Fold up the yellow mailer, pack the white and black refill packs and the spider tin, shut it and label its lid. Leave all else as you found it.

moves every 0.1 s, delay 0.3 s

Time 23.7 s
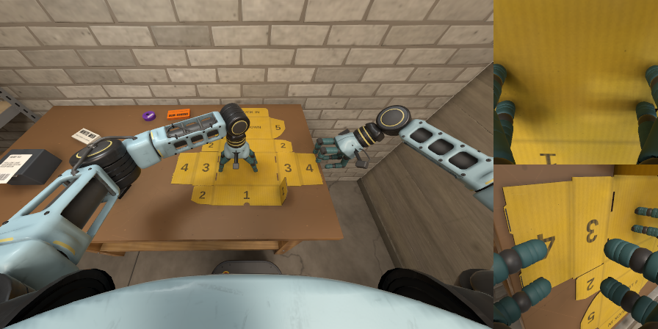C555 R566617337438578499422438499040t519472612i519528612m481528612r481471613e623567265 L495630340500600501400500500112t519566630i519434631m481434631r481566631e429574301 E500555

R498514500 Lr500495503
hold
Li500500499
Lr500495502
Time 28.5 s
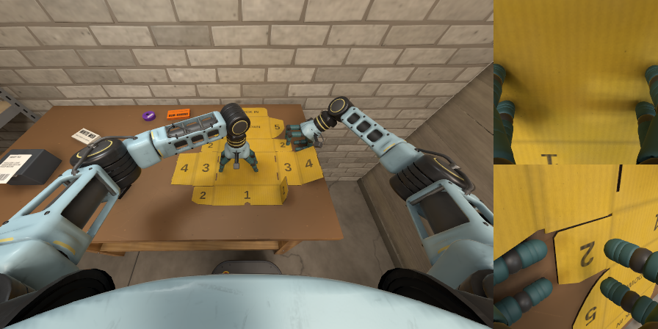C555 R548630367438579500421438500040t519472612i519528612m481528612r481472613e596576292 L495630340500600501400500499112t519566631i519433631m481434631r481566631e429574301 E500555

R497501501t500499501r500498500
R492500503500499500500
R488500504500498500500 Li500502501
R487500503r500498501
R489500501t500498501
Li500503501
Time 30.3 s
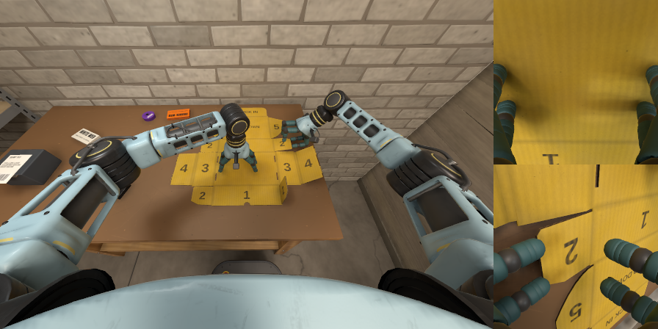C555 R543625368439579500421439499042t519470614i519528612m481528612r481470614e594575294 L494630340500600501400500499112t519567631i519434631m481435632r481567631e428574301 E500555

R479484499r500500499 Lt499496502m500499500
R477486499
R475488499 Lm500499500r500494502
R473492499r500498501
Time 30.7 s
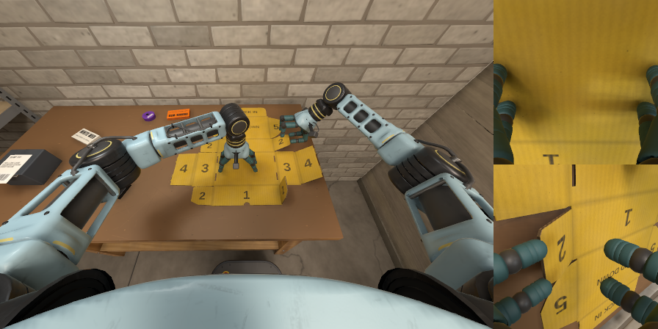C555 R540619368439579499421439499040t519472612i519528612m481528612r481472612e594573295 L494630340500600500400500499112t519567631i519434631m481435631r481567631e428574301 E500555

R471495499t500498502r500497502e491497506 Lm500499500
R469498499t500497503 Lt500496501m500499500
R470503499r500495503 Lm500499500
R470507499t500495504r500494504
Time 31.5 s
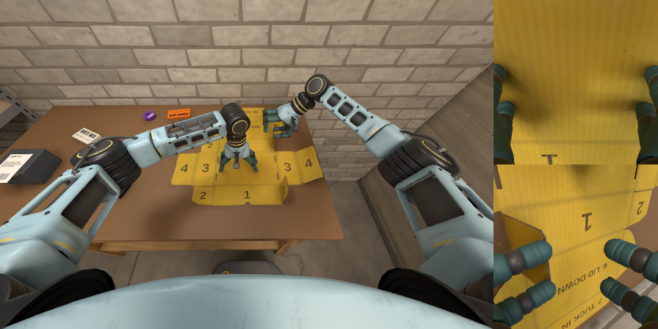C555 R523613368439579499421439498036t519476611i519528612m481528612r481476611e589571299 L495630340500600500400500499112t518565631i519433631m481434631r481566631e429574301 E500555

R482519499r500501499 Lt500498501
R486519500t500498500
R490518499t500499499
R493517500t500500499
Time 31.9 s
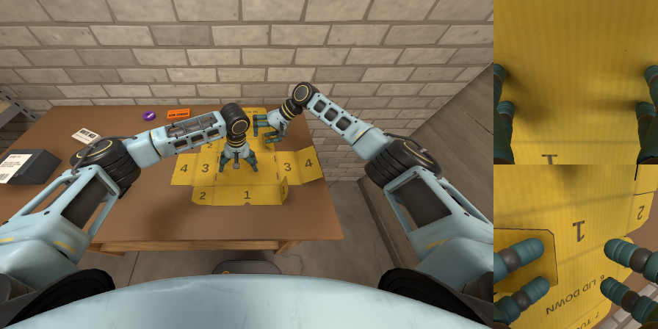C555 R515619367439579499421439499043t519469615i519528612m481528612r481470614e583573300 L495630340500600500400500499112t519565631i519433631m481434631r481566631e429574301 E500555

R496513500t500500499 Li500503500r500496502
R498509500t500500499
R505495499
R516473500
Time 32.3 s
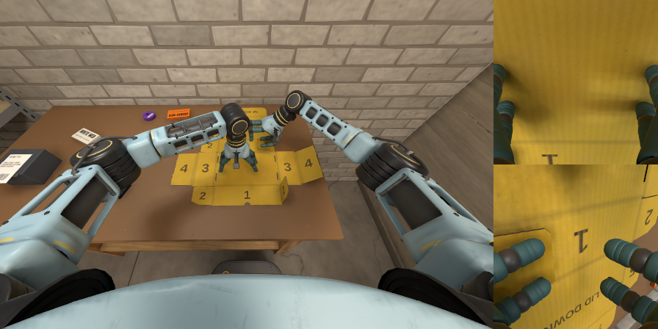C555 R511625367438579499421438499042t519470614i519528612m481528612r481471613e580576300 L495630340500600500400500499112t519566631i519434631m481434631r481566631e429574301 E500555

R529457500t500499499e525482499 L500503500i500502501
R540452500e530479497 L500498501
R549459500t500500499 L500490501t499497501
R557471500 L501480501
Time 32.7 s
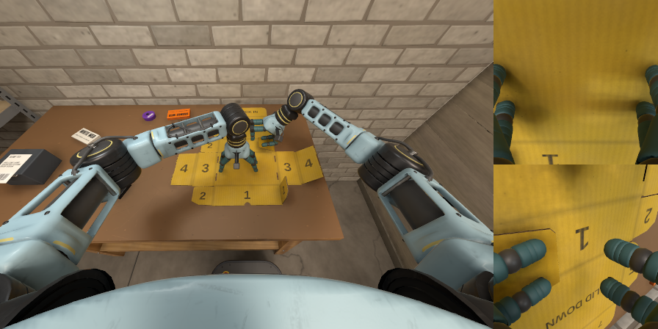C555 R514622367438579499421438499041t519471613i519528612m481528612r481471613e581576300 L495630340500600500400500499112t519566631i519434630m481434631r481566631e429574301 E500555

R550482499t500499500 L500477500t499500500i500500501r500499500
R531491498 L500484498500500500500t500502499i500499500r500502499
L499493498r500503498
R502499499
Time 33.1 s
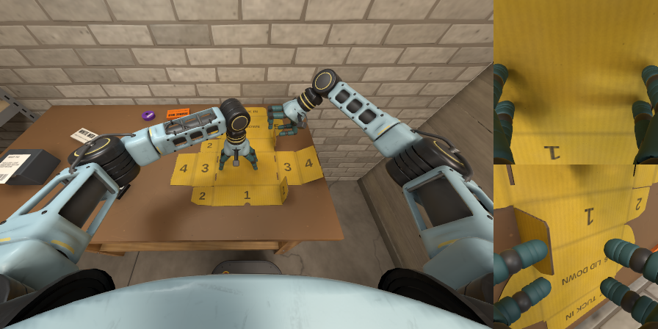C555 R530609367438579500421438499040t519472612i519528612m481528612r481471613e592569297 L495626340500600500400500499112t518563632i519436631m481433631r481563633e429572300 E500555

Li500499500m500501500r500502499
hold
hold
hold
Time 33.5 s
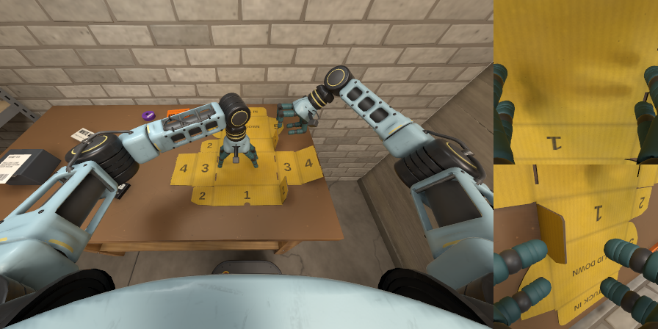C555 R536607367438579499421438499040t519472612i519528612m481528612r481471613e595569295 L495623340500600500400500499112t518565631i519435631m481433631r481565631e429571301 E500555

R500500497
hold
hold
R499499498
hold
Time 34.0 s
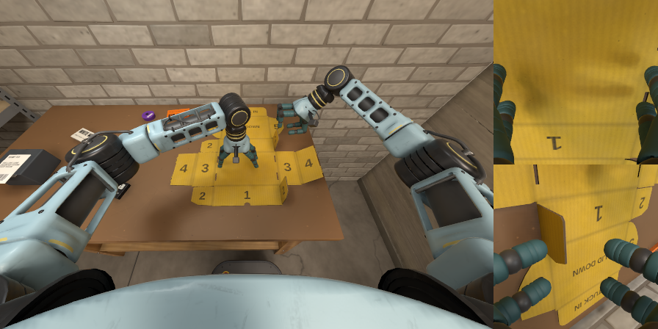C555 R536607367438579499421438499040t519472612i519528612m481528612r481471613e595569295 L495623340500600500400500499112t518566631i519434631m481435631r481566631e429571301 E500555

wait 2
R485500483500500489500t500488511i500513514m500513514r500487513 L491498504500500496500t501488500i500512500m500512500r500487500
R470500467500500478500t500477519i500527519m500527519r500474518 L483497510500500492500
R458499455500500469500t500465516i500532516m500532516r500469516 L476496514500500489500t500489500i500510500m500511500r500488500
R454499452501499467500i500522508m500522508e479480516 L473496514501500488500t500489500i500509499m500511500r500489500
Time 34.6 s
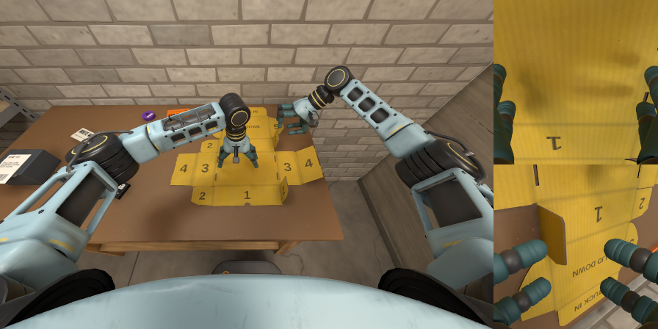C555 R536607367439579499421439499041t519471613i519529613m481529613r481471613e595569295 L495623340500600500400500499112t518565631i519434631m481435631r481566631e429571301 E500555

R455500453501499466500i500515501m500515501r500485501 L473495515501499488500t500489496i500510499m500511498r500488497
R459504455500499468500 L475495515501499488500t500489492i500510498m500511494r500489493
R467512464500500474500 L475496515500500488500t500484483i500511490m500512487r500486486
R477523474500500482500 L476496515500500488500t500486485i500514485m500516483r500485484
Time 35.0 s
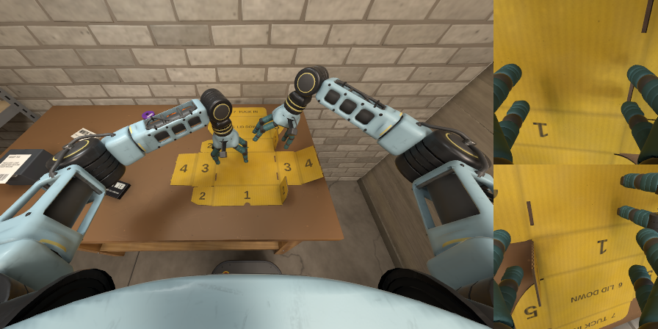C555 R523608353469595500405469499109t519436631i519560632m481560632r481440632e594565297 L488622345513599500401513499084t519548631i519448632m481450631r481550631e421572298 E500555

R487534485r500499500 L476496516500500488500t500495493i500515483m500510488r500495492
R495542492500500496500 L476496515501500488500t500497496i500505493m500505494r500495494
R499542496 L476496515501500489500i500505494m500503496r500497496
R501537498 L476496515501500489500t500496498i500502501m500504499r500495498
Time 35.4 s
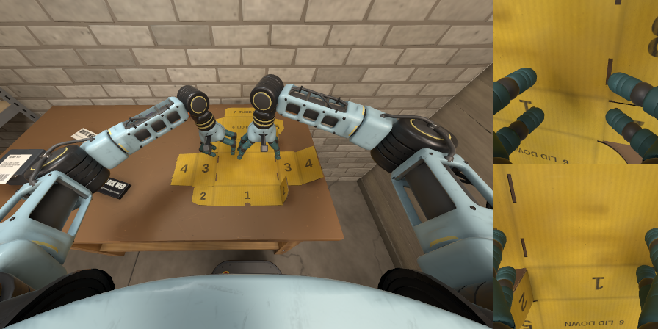C555 R513614341498600500400498498112t519434631i519566631m481566631r481434631e581561303 L480621350527596500404527499050t519530615i519464621m481467618r481532618e414573294 E500555

R501529499 L476496515500499489500t500499499i500503497m500502498r500498498
R501522499 L476496515500499488500e493499496
L476496515500500488500t500501500
R501508498 L476496514501500488500
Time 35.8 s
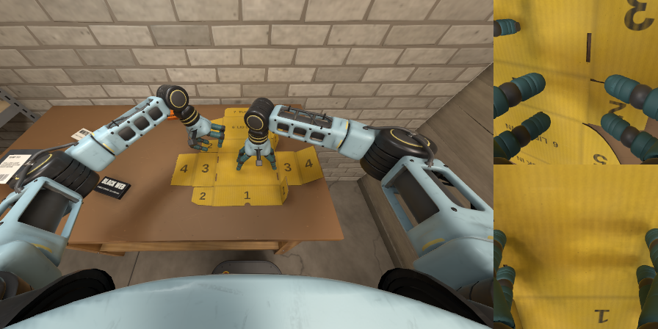C555 R512628340501600500400501498112t519434631i519566631m481566631r481434631e578567303 L471620356540592501408540499041t519528613i519470615m481472614r481529614e409574291 E500555

L478498515500500488500
L480500514500499489500
Rr500501501 L484505512500500491500
Rr500502501 L489511509500500494500
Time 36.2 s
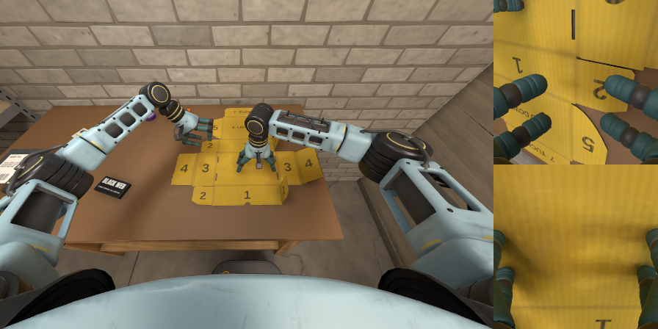C555 R512630341500600500400500498112t518433631i519567631m481566631r481433631e578569303 L463618362553585501415553499040t519528612i519472613m481472612r481528613e406573290 E500555

Rt500502501 L496518505
Ri500499501m500499501 L500523502
L503527500
L504526500
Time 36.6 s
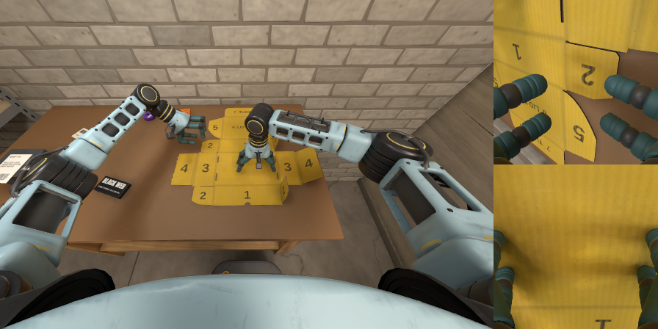C555 R512630341500600500400500498112t518433631i519566631m481566631r481433631e578569303 L458620366562579500421562499040t519528613i519472613m481472612r481528613e408575291 E500555

Rt500502500r500503501 L503518500
L502510500
L501503500
Rt500502501
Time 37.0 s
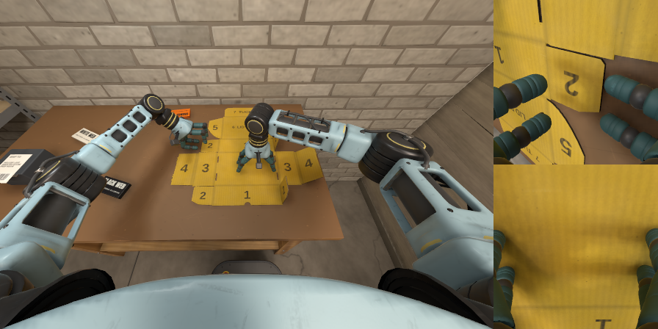C555 R512630341500600500400500498112t518433631i519567631m481566631r481433631e578569303 L458629366562579500421562498040t519528613i519472613m481472612r481528613e410578291 E500555

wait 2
Ri500498500m500498500 L504500499r500501501
Rt500503501 L507500499
L509501499t500501501
Ri500498501m500498501r500503502 L510501500
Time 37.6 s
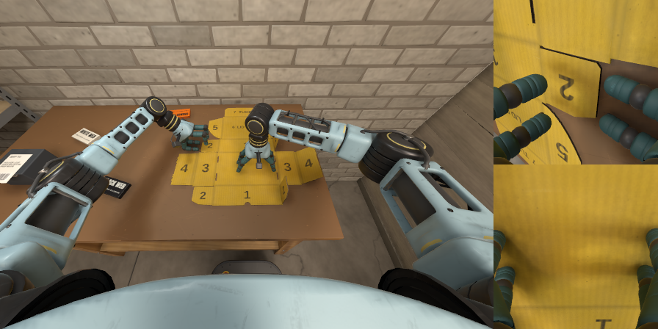C555 R512630341500600501400500498112t518434631i519567631m481567631r481433631e578569303 L459630366562579501421562498040t519528612i519472613m481472612r481528612e411579291 E500555

L508500500
Rr500504502 Lr500502501
L504499500r500501501
Rt501503502i500498501m500498501 L504498500
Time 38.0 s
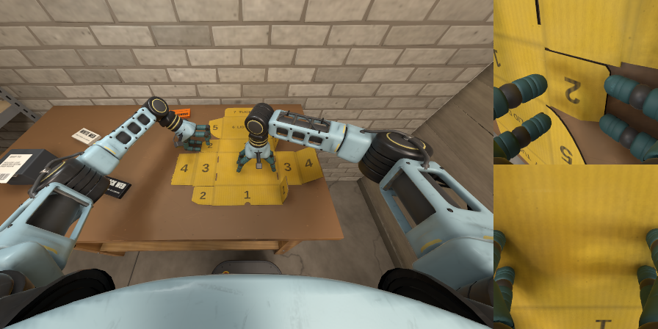C555 R512630341500600501400500498112t518434631i519567630m481567630r481433631e578569303 L461630366561579501421561499040t519528612i519472613m481472612r481528612e412579291 E500555

L504497500
L505495500
Rr500505501 L505492500
Rt500504501 L506489500t500499499r500499499
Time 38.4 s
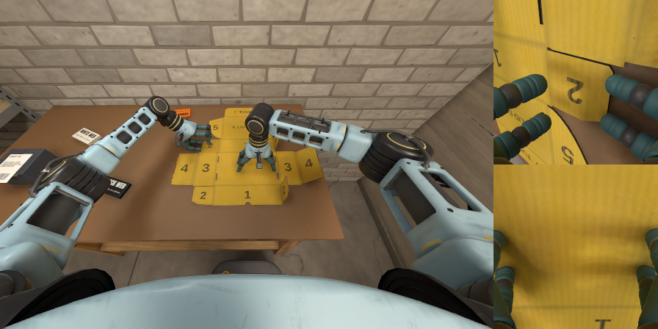C555 R512630341500600501400500498112t519433631i519566631m481566631r481433631e578569303 L462630366561579501421561498041t519529613i519472613m481472612r481529613e412579291 E500555

Ri500498501 L508487499
Rr500505502 L510485499
L512484499t500499499r500499499
Rt500504502r500506502 L515483500500500499500t500499499r500499499
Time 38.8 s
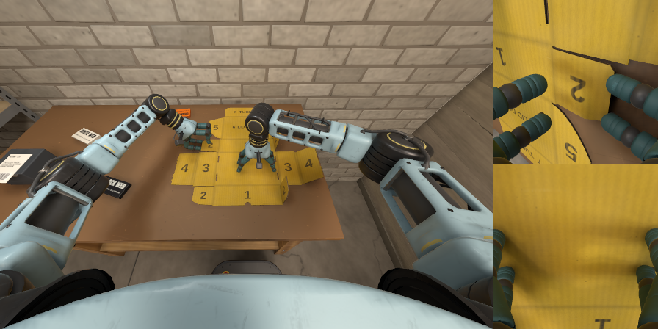C555 R512630341500600500400500498112t519433631i519566631m481566631r481433631e579569303 L462628366561579501421561498042t519530614i519472613m481472612r481530614e412578291 E500555

L518483500t500499499r500499499
Rt500505502 L520484500e503494504
Rr500506503 L522486499
L524488500t500501501
